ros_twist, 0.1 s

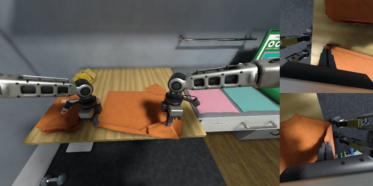R 360 -148 930, -23 2 -97, -97 5 23, 2. L 394 214 893, -18 1 -98, 98 -5 -18, 4. Base. Head -2 43. Camera 123 -3 1354, 73 -3 -69, -4 -100 0

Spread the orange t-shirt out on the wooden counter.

right_twist: {linear: {x: 0.138, y: -0.015, z: -0.017}, angular: {x: 0.03, y: 0.33, z: 0.01}}
right_gripper: {position: 0.000}
left_twist: {linear: {x: 0.035, y: -0.003, z: -0.005}, angular: {x: 0.08, y: 0.26, z: 0.00}}
left_gripper: {position: 0.000}
cmd_vel: {linear: {x: 0.000, y: 0.000}, angular: {z: 0.00}}
head: {pan: 0.00, tilt: 0.00}
